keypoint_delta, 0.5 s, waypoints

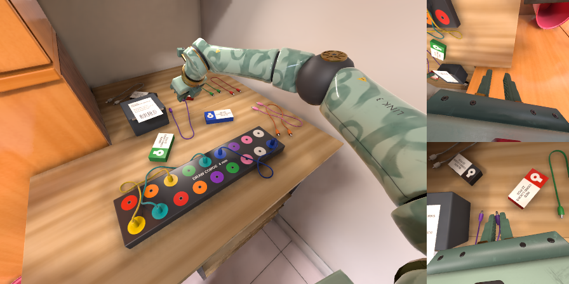R -117 330 541, -40 81 42, 70 -2 71, 11. L -358 214 103, -17 87 47, -94 0 -34, 26. Base. Head -20 47. Camera 382, 0 73 68, 100 0 0

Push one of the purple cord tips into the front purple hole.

R585446504541499541535500515 L500500500 B500500500
